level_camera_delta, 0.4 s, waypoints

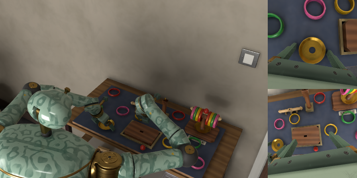R 119 1074 1139, 19 88 43, 91 0 -40, 110. L -114 1204 1245, 31 90 30, 71 0 -71, 105. Base. Camera 2085, 2 61 79, 100 -3 0

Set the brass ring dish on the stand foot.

R500500500 L499495500500500500479
